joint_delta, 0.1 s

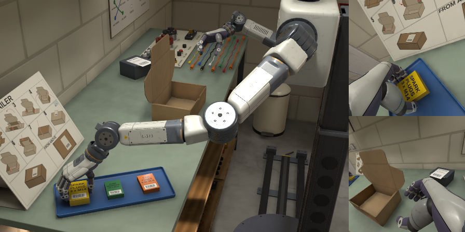R joints -13 41 28 109 98 -71 1, 434 -340 1023, 0 77 -63, 98 11 14, 52, tips 15 14 124, 21 80 125, 4 80 126, -12 81 121, -27 83 109. L joints 43 47 -33 49 42 -48 23, 655 576 866, 0 0 -100, -88 -47 0, 53, tips 16 -12 125, 21 -80 125, 4 -80 125, -13 -80 122, -28 -78 109. Torso joints 775. Base. Camera 100 1541 1704, 22 -85 -47, -97 -26 1

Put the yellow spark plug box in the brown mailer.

R499500501500501499499501t500500500i500500500m500500499r500500500l500500500 L510536511577503431521485t500482498i500511499m500506499r500502500l500501500 B500500500
